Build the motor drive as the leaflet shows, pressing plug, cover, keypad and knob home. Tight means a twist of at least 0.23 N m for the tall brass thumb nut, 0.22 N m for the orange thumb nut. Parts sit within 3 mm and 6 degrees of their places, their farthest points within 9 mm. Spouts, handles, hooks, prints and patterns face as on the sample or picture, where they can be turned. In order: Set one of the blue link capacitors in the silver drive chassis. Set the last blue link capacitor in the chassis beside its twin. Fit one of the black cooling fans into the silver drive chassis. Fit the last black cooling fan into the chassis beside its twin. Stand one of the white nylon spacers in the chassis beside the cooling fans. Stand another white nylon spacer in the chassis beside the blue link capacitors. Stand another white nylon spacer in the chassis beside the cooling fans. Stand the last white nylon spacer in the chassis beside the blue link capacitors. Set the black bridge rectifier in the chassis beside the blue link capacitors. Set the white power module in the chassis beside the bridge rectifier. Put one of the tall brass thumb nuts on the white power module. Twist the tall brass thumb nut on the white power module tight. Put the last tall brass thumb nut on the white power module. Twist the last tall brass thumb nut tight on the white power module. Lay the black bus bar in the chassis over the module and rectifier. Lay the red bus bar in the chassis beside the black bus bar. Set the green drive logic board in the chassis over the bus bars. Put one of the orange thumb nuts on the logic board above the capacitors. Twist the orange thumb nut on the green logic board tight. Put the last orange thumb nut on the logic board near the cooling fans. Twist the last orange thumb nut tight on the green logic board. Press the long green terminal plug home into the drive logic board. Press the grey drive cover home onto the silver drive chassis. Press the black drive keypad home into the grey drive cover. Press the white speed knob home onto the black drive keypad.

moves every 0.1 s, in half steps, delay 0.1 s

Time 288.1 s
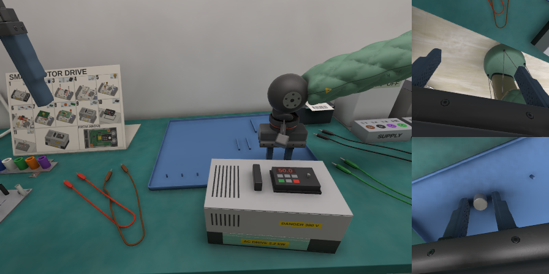C533 R543600362500600500401500511020e662508339 L436521304500600500599500517110e394482186

hold
hold
hold
R502476498
R502450494
R501424480
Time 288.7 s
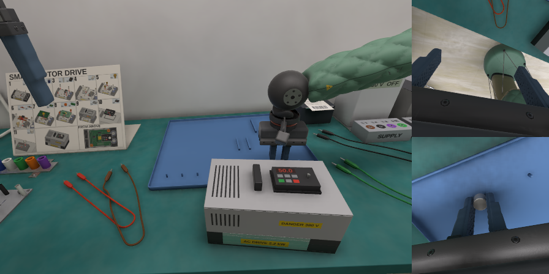C533 R543597362500600500401500511018e663507339 L436521304500600500599500517110e394482186

R500406466e503458480
R499402450e503452476
R500408434e503456476
R500418422e503460478
R499428416e499462478
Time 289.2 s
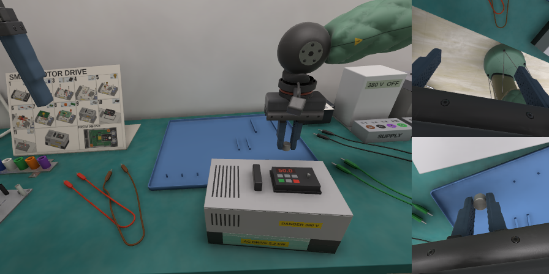C533 R543572349500600501401500511018e665494332 L436521304500600500599500517110e394482185

R499436410e497462478
R496448404e495464478
R497470408
R499492418
R499512444
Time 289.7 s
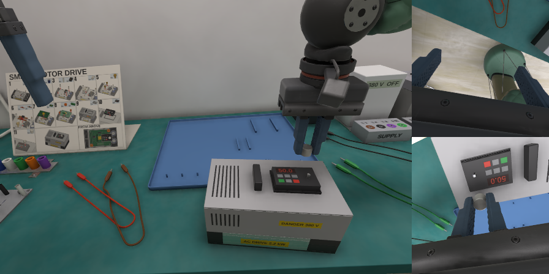C533 R542560324500600501401500511018e666483325 L436521304500600500599500517110e394481186

R501524474
R502516492
hold
hold
hold
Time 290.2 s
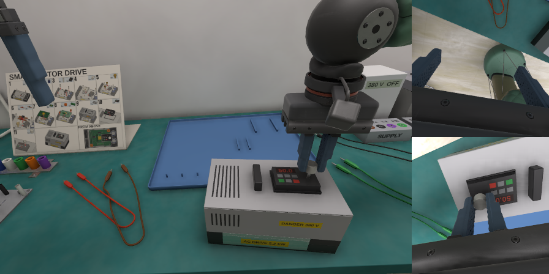C533 R541564319500600500401500511018e665483325 L436521304500600500599500517110e394481186

hold
R502506500
R504512500
R504510498
R502508498
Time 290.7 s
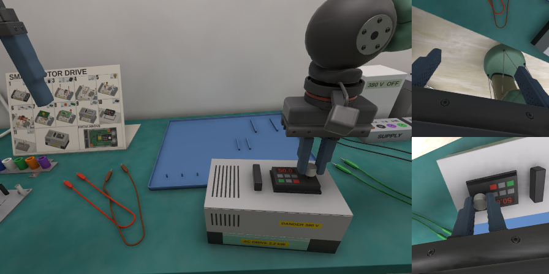C533 R541565319500600500401500511018e665483325 L436521304500600500599500517110e394481186

R502508498
R502510498
R502510498
R502508496
hold
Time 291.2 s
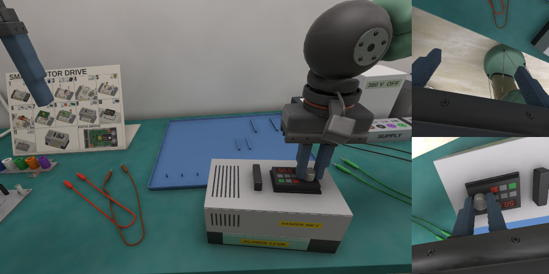C533 R541568319500600500401500511018e664484326 L436521304500600500599500517110e394481186

hold
R502508496
R502512496
R502518496
R502524496
R502530496
R502532496
R502534496
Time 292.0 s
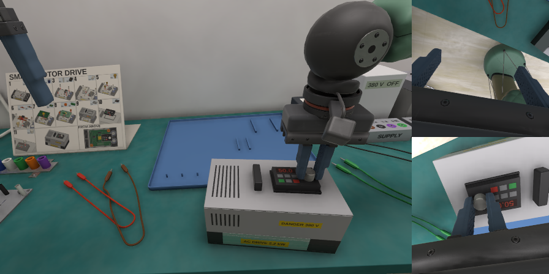C533 R541568319500600501401500511018e664485326 L436521304500600500599500517110e394481186

hold
hold
R502526496e490508509
R502516496
R502508496
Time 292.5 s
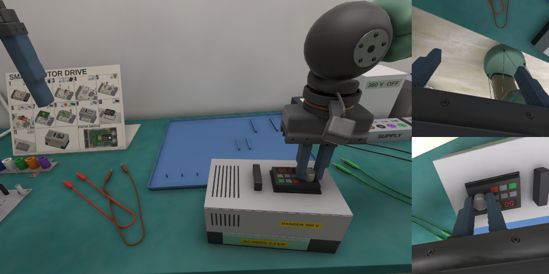C533 R541568319500600500401500511018e664484326 L436521304500600500599500517110e394481186

R502500496
R502496496
R502494496
hold
hold
R502496496
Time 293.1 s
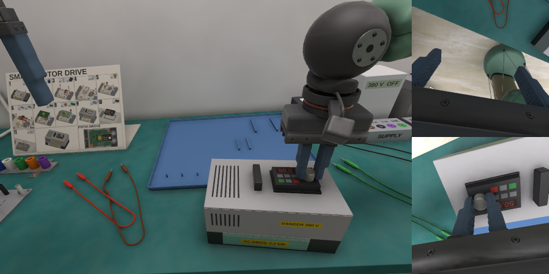C533 R541568319500600500401500511018e664484326 L436521304500600500599500517110e394481186

R502498496500500500510
R502498496500500500508
hold
hold
hold
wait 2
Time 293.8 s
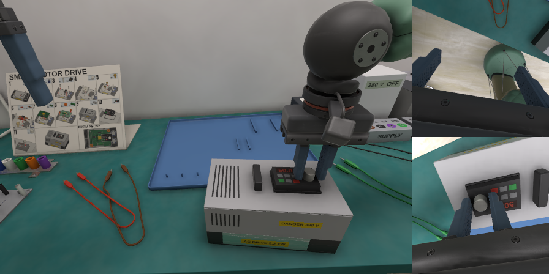C533 R541568319500600500401500511026e664484326 L436521304500600500599500517110e394481186

hold
R502484498
R502468496
R504446494
R505428490500500500540
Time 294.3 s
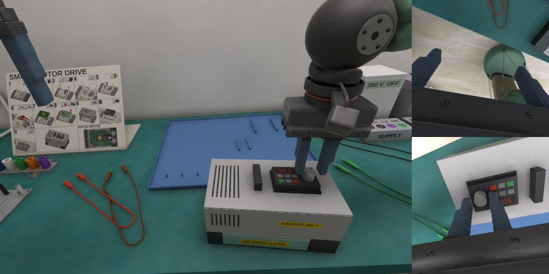C533 R541562319500600500401500511026e665482324 L436521304500600500599500517110e394481186

R507414478500500500540e507470476
R508408463500500500540e508466469
R511414449500500500540e508468469
R515424439500500500537e510470469
R514442437e508474473
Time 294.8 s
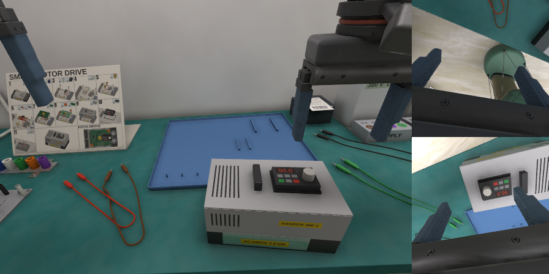C533 R544539308500600501401500511110e669472314 L436521304500600500599500517110e394481186

R515458441e505480480
R512476459e501488490
R508486473e498494496
R503494488e496500502
R502496494e494502504
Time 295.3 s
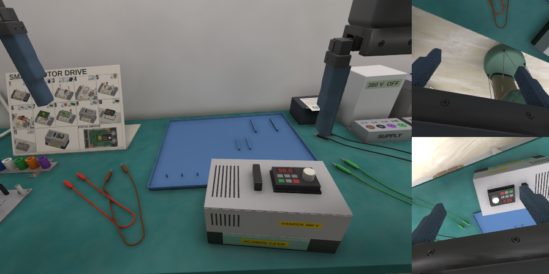C533 R546533298500600501401500511110e671468310 L436521304500600500599500517110e394481186

Re494502506
hold
hold
hold
hold
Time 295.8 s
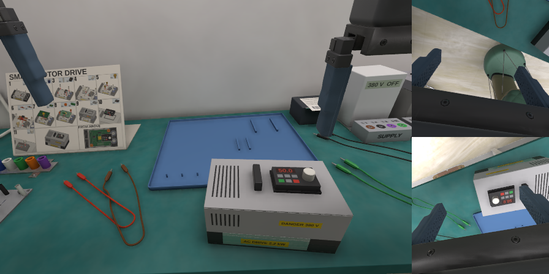C533 R546533298500600500401500511110e671468310 L436521304500600500599500517110e394481186

hold
hold
hold
hold
hold
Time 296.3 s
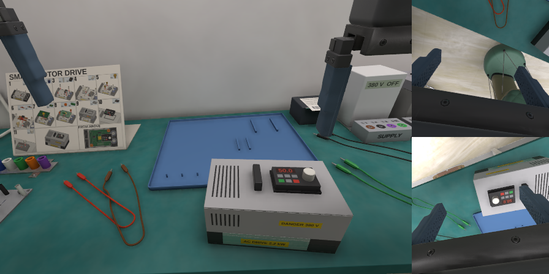C533 R546533298500600500401500511110e671468310 L436521304500600500599500517110e394481186

done
